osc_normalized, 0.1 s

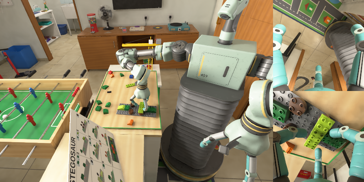R 302 -327 56, 1 -2 -100, -41 91 -2, 54, tips 0 -35 136, 30 17 136, -31 17 137. L 529 137 261, 0 0 -100, 0 -100 0, 142, tips 0 82 147, 71 -41 147, -71 -41 147. Base. Camera 862 31 708, -64 -45 -62, -54 84 -5

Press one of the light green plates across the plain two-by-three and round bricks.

[0.000, 0.000, 0.000, 0.000, 0.000, 0.000, 0.25, 0.000, 0.000, 0.000, 0.000, 0.000, 0.000, 0.000, 0.000, 0.000, 0.000, 0.000, 0.000, 0.000, 0.000, 0.000, -1.00, 0.000, 0.000, 0.000, 0.000, 0.000, 0.000, 0.000, 0.000, 0.000, 0.000, 0.000, 0.000]
